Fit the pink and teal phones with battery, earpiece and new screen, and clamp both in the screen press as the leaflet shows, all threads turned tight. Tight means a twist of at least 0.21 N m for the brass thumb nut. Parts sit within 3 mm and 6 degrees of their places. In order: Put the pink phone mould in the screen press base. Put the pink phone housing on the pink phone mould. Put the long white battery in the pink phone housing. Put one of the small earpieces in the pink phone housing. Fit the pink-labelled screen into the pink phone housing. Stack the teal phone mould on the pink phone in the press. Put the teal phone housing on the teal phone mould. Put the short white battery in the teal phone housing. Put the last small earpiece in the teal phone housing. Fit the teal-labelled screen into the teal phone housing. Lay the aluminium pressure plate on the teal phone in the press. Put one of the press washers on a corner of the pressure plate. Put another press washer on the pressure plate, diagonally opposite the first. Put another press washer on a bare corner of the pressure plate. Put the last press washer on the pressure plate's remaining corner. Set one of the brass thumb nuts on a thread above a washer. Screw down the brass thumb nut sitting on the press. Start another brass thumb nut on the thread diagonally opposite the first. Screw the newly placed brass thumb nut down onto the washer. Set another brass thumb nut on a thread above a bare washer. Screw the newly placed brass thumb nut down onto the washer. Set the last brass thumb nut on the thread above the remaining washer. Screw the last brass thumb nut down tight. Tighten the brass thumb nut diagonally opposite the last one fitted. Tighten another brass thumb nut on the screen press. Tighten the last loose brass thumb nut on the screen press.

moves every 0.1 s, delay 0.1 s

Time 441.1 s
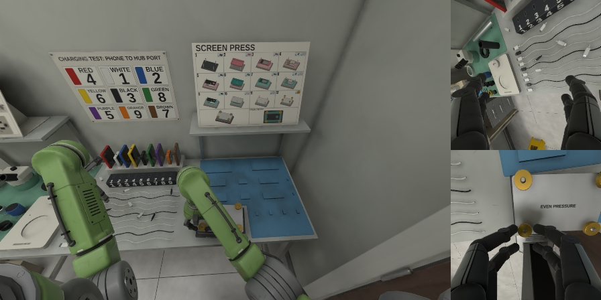C543 R477655316500600500600500501024t518480647i518520647m482519647r482480647e526621263 L377623328454586521582550471126t518574647i518426646m482426646r482574647e440611259

R500503499
R501500499
hold
hold
R501500499
R500502500
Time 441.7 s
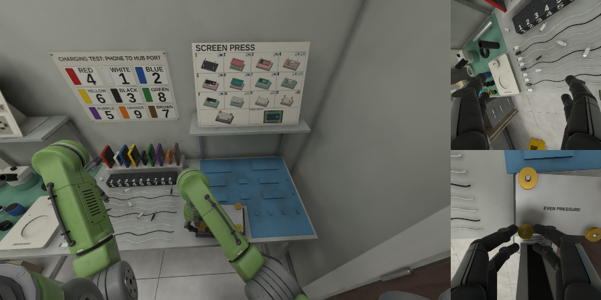C543 R477656316500600500600500503024t518480647i518520647m482519647r482480647e526622263 L377623328454586521582550471126t518574647i518426646m482426646r482574647e439611260

R500505500
R501508500
R501510500
R501508500
R501506500
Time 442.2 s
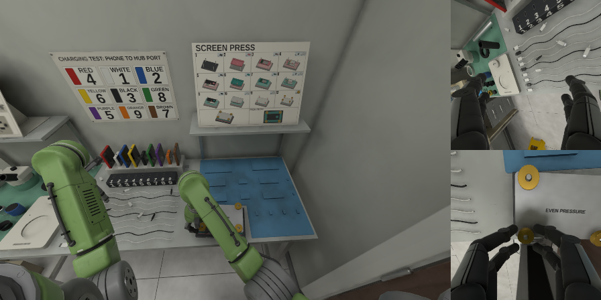C543 R477661316500600500600500503024t518480647i518520647m482519647r482480647e526625263 L377623328454586521582550471126t518574647i518426646m482426646r482574647e439611259

hold
hold
hold
Rt500506500i500490497m500495500r500510497
hold
Ri500490498r500510498
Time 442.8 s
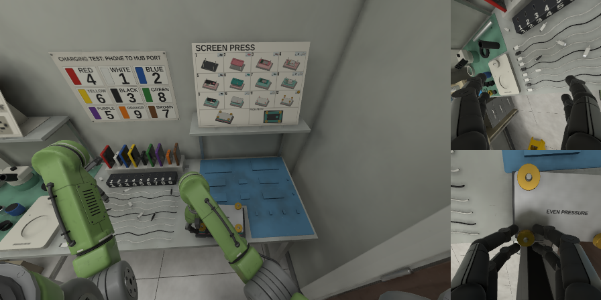C543 R477661316500600500600500503013t518484647i518513645m482516647r482487645e526625263 L377623328454586521582550471126t518574647i518426646m482426646r482574647e439611259

Ri500491498r500509498
Ri500492498r500508498
Ri500491497r500509497
Rr500507498
Ri499494498r501506498
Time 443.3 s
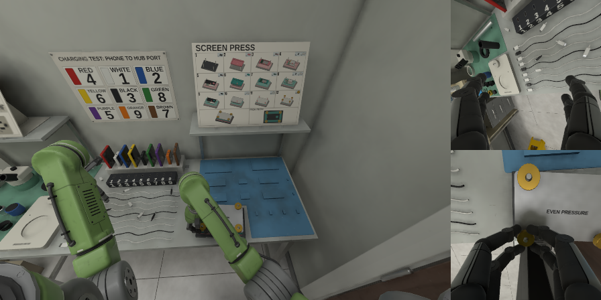C543 R477661316500600500600500503006t518486647i518508644m482515647r482491645e526626263 L377623328454586521582550471126t518574647i518426646m482426646r482574647e439611259

Ri499495498r501505498
Ri499496499r501505498
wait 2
R501500499501522500500
R501500499501543500500
R501500499500552500500
R501500499500553500500
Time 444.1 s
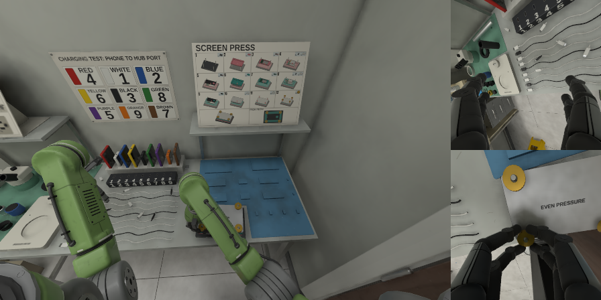C543 R477662316500600500593500464006t518486647i518508645m482514647r482492644e527623262 L377623328454586521582550471126t518574647i518426646m482426646r482574647e440611260

R501499499500553500500
R501499499501553500500
R501500499501553500500
R501500499500553500500
R501499499500553501500
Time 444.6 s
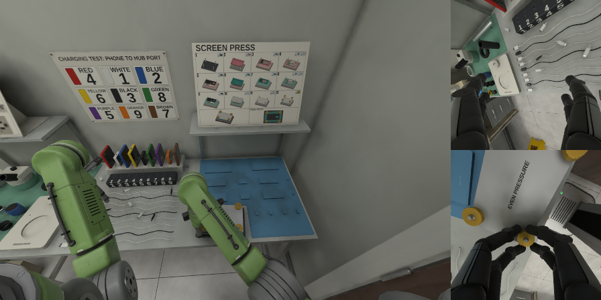C543 R477662316501600500523500403006t518486647i518507645m482514647r482492644e528617261 L377623328454586521582550471126t518574647i518426646m482426646r482574647e440611260

R501499499500553500500
R501500499500553500500
R501500499500550500500
R501499499500535500500
R501499499500517500500
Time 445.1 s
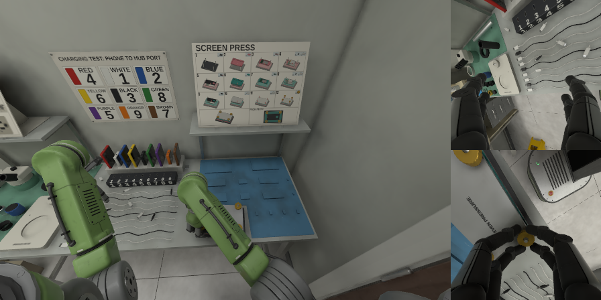C543 R477662316501600500436500423006t518486647i518507645m482514647r482492644e528612261 L377623328454586521582550471126t518574647i518426646m482426646r482574647e439611260

hold
hold
R501499499500521500500e500501500
R501500499500539500500
R501500499501532500500e500500500 Le500499501
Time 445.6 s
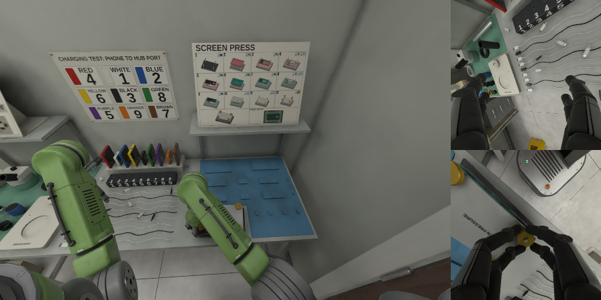C543 R477661316501600499418500443006t518486647i518508645m482514647r482492644e528612261 L377623328454586521582550471126t518574647i518426646m482426646r482574647e439611259

R501499499501516500500
hold
hold
R501499499500500500500
hold
R501499499500504500500
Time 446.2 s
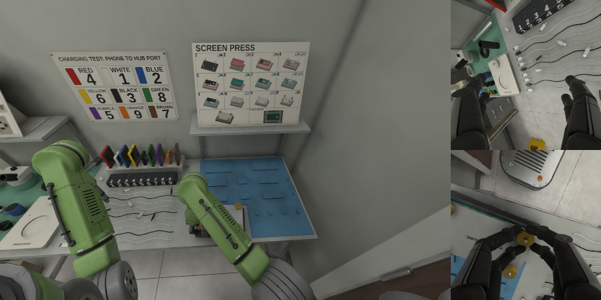C543 R477662316501600500407501463006t518486647i518508645m482514647r482492644e528612260 L377623328454586521582550471126t518574647i518426646m482426646r482574647e440611259

R501500499500521501500e500501501
R501500499500536501500
R501499499500531500500e499501501 Le500499501
R501499499500516500500
R500500499500506500500
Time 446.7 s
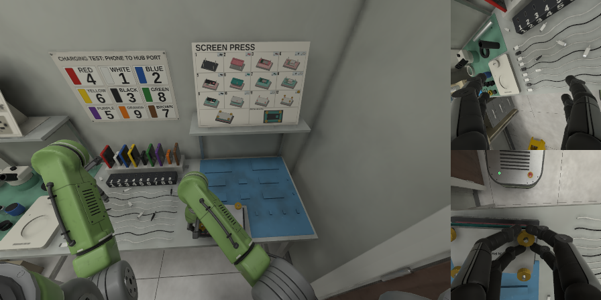C543 R477662316500600499400500502006t518486647i518508645m482514647r482492644e528612261 L377623328454586521582550471126t518574647i518426646m482426646r482574647e439611260

hold
hold
R501499499500520500500r500503499e500501500
R501499499500538500500
R501499499500532500500e500500500 Le500499501
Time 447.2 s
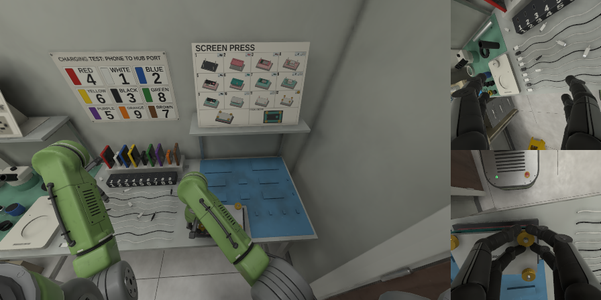C543 R477662316500600499403500523005t518486647i518507645m482514647r482492644e528612261 L377623328454586521582550471126t518574647i518426646m482426646r482574647e439611259

R501499499501516500500
R501500499501506500500
Ri500498499
hold
hold
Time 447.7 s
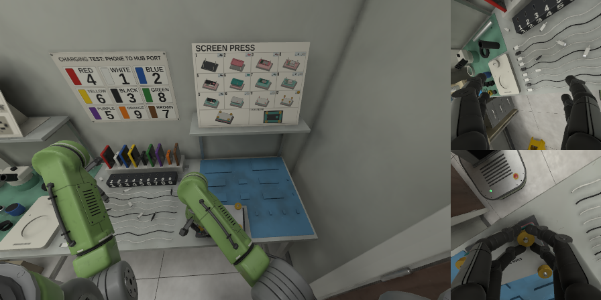C543 R477662316500600500411500545005t518486647i518507644m482514647r482493644e528612260 L377623328454586521582550471126t518574647i518426646m482426646r482574647e440611259

R501499499500520500500e500500501
R501499499500538500500
R501499499500533500500e500499501
R501499499500517500500
hold
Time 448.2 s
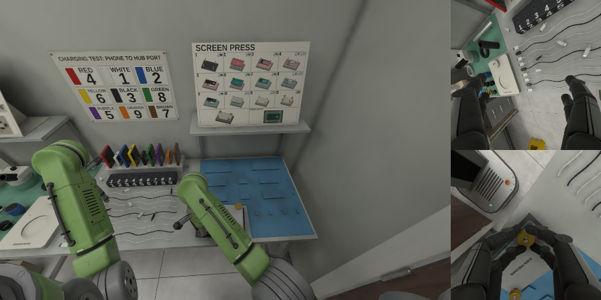C543 R477661316500600499436501577005t518486647i518507644m482514647r482493644e528611261 L377623328454586521582550471126t518574647i518426646m482426646r482574647e439611260

hold
hold
R501499499500521501500e500503500 Le500499500
R501499499500539500500
R501499499500532500500
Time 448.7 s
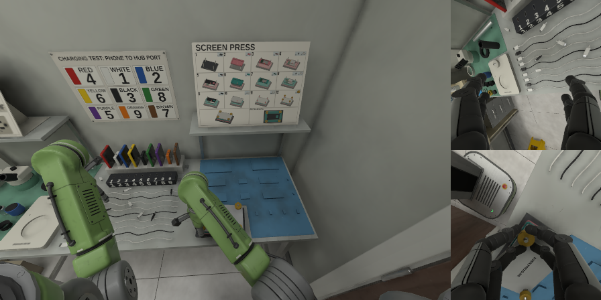C543 R477662316500600499460501592005t518486647i518507644m482514647r482494644e528612260 L377623328454586521582550471126t518574647i518426646m482426646r482574647e439611260

R501499499501516500500
R501499499501506500500
R501499499500502500500
hold
hold
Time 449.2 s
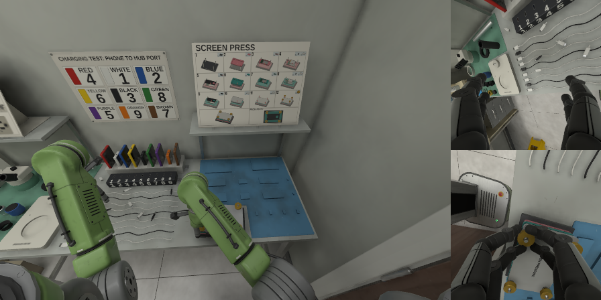C543 R477662316500600499474500596005t518486647i518507644m482514647r482494644e529611260 L377623328454586521582550471126t518574647i518426646m482426646r482574647e439611260

R501499499500514500500e499507501 Le500499500
R501499499500526500500
R501499499500523500500
R501499499500513500500r500501500
R501499499501506500500
